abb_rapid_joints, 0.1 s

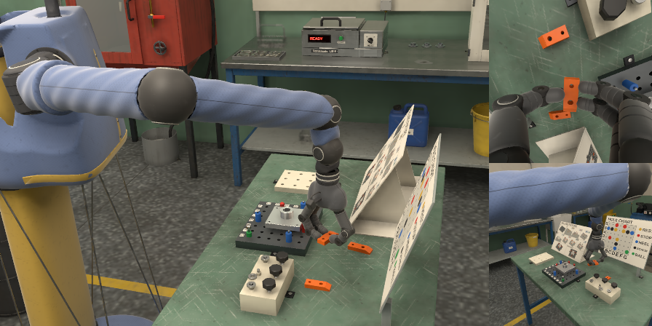R joints 101 38 -117 87 -70 10 -4, 854 -305 81, -1 1 -100, -80 61 1, 19, tips 0 -21 157, 15 21 159, -15 21 159. Torso joints 748. Base. Camera 871 -1678 945, -15 90 -42, 99 14 -6
MoveAbsJ [101.5,37.8,-117.3,87.3,-70.2,10.1,-3.7], vmax, fine, tool0;
g_MoveTo 19.5;
Set_thumb [0.0,-20.7,157.3];
Set_index [15.2,21.1,159.4];
Set_middle [-15.2,21.3,159.3];
Set_torso [748.4];
Set_base [0.0,0.0,0.0];

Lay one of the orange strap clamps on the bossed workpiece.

MoveAbsJ [102.6,37.8,-117.0,93.4,-70.9,9.3,-7.3], vmax, fine, tool0;
g_MoveTo 4.5;
Set_thumb [0.0,-16.0,155.3];
Set_index [15.2,16.3,157.6];
Set_middle [-15.2,16.8,157.5];
